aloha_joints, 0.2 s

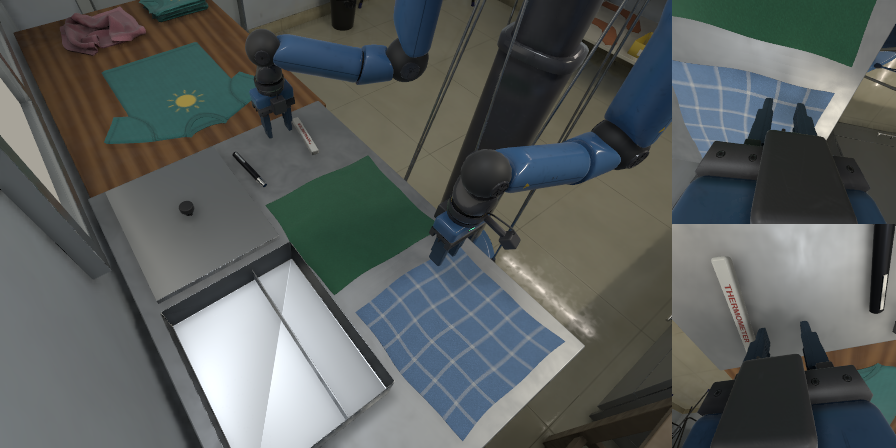R joints 42 -7 109 -1 -105 -116, 302 -421 39, -5 2 -100, 96 -28 -5, 46. L joints -23 -16 121 -1 -101 -77, 327 114 58, 7 -1 -100, -98 18 -7, 32. Torso joints 730. Base. Camera 787 235 729, -43 -39 -81, -69 72 2
[-0.403, -0.283, 2.111, -0.015, -1.760, -1.350, 0.34, 0.734, -0.116, 1.906, -0.019, -1.838, -2.029, 0.49, 0.730, 0.000, 0.000, 0.000]

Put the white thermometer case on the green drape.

[-0.403, -0.282, 2.110, -0.016, -1.760, -1.351, 0.34, 0.789, -0.156, 1.930, -0.046, -1.869, -2.030, 0.49, 0.730, 0.000, 0.000, 0.000]
